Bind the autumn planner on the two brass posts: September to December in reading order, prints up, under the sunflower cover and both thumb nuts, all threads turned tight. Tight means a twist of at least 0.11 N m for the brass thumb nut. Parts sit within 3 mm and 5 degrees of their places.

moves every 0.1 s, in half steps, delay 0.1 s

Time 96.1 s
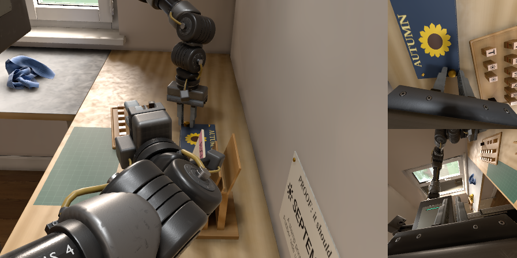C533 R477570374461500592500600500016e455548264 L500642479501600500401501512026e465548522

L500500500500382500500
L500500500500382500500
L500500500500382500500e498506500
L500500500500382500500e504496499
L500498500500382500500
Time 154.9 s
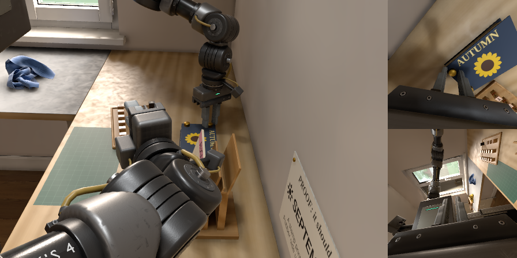C533 R477570374461500592500600500016e455547264 L518642480500600500429500429026e472550511

L498500500500468500500
L500500500500504500500
L500498500500518500500
hold
hold
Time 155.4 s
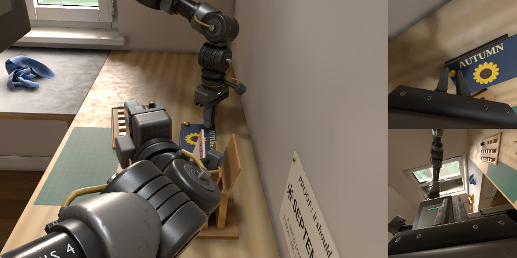C533 R477570374461500592500600500016e455547264 L518642480500600500435500424017e472549511

hold
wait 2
L500502500500514500500
L500504500500528500500
L500506500500540500500
L500506500500544500500
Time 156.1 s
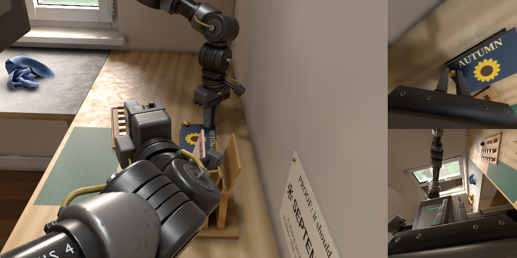C533 R477570374461500592500600500016e455547264 L518642480500600500425500434017e473549511

L500506500500552500500
L500506500500560500500
L500506500500578500500e508486497
L500506500500592500500
L500506500500604500500
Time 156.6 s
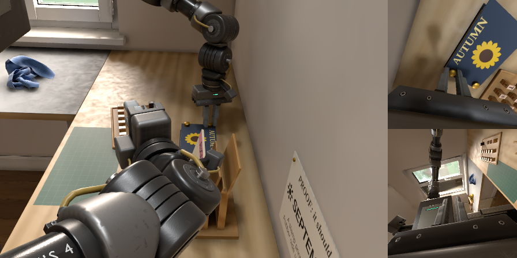C533 R477570374461500592500600500016e455547264 L518642480500600500401500485017e474545511

L500506500500606500500
L500506500500606500500
L500506500500604500500e510478497
L500506500500604500500
L500506500500606500500
